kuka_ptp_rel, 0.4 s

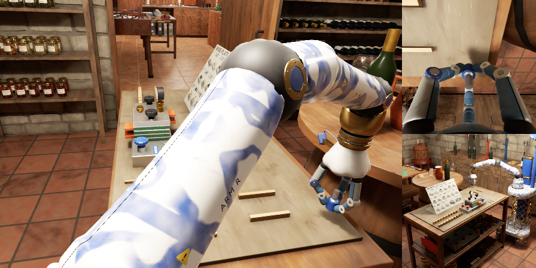R joints 44 55 -26 58 22 72 53, 396 -502 71, 0 0 -100, -50 -86 0, 20, tips 0 -18 146, 15 8 146, -16 9 146. Torso joints 483. Base. Camera -17 -81 479, 87 -22 -45, -22 -97 4

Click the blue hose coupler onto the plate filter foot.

PTP_REL {A1 -0.20, A2 -0.16, A3 -0.05, A4 0.26, A5 -0.06, A6 -0.13, A7 0.10}
GRIP(4.8)
SET_base({forward 0.5, left 13.2, turn_left -2.61})
